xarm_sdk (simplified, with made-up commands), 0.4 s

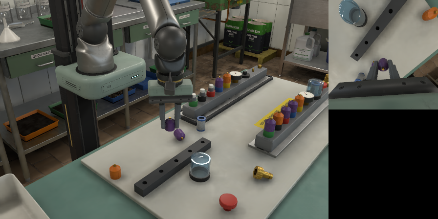R 581 -159 89, 0 0 -100, -69 -72 0, 26. Camera 1079 -722 542, -59 65 -48, 74 68 0
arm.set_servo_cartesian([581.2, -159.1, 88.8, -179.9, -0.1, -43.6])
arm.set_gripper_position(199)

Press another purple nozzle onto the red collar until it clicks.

arm.set_servo_cartesian([561.4, -63.1, 117.4, -179.8, 0.1, -43.6])
arm.set_gripper_position(0)
